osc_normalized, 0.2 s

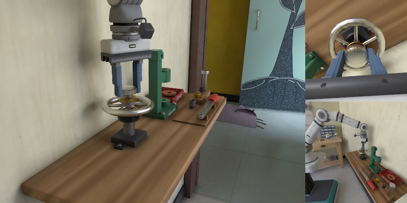R 700 0 137, 0 0 -100, 9 100 0, 43. Camera 214 382 314, 68 -66 -32, -69 -72 0

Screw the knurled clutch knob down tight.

[-0.002, 0.002, -0.002, 0.003, 0.004, -0.667, 0.39]
